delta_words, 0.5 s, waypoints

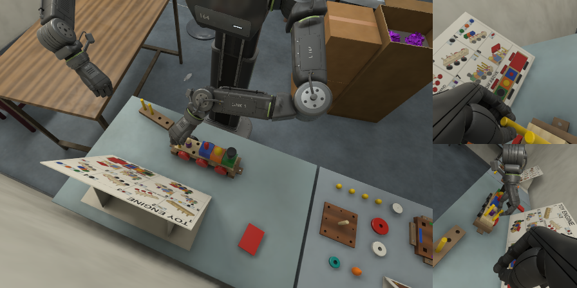R -325 594 486, 0 100 0, 80 0 -61, 0, tips 8 39 102, 18 40 105, 6 37 57, -8 34 51, -18 33 46. L -92 691 369, -5 100 -3, 79 5 61, 2, tips 12 -31 104, 20 -48 106, 5 -44 105, -8 -36 47, -18 -35 42. Base. Camera 801, 5 89 46, 100 -6 0

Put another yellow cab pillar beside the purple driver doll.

Rt503501500i501500500m500500500r499500501l501501501 L down 2 close 2t502490496i498509496m500502499r500500500l500500500 B500500500
